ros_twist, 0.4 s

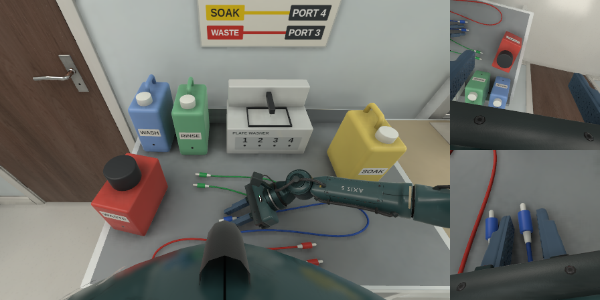R 370 -15 15, -14 81 -57, 99 16 0, 28. L 206 286 616, 0 0 -100, 0 100 0, 110. Base. Head 0 48. Camera 108 0 581, 67 0 -74, 0 -100 0

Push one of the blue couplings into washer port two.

right_twist: {linear: {x: -0.001, y: 0.001, z: -0.001}, angular: {x: 0.00, y: 0.00, z: 0.00}}
right_gripper: {position: 0.000}
left_twist: {linear: {x: 0.000, y: 0.000, z: 0.000}, angular: {x: 0.00, y: 0.00, z: 0.00}}
left_gripper: {position: 0.110}
cmd_vel: {linear: {x: 0.000, y: 0.000}, angular: {z: 0.000}}
head: {pan: 0.00, tilt: 0.00}
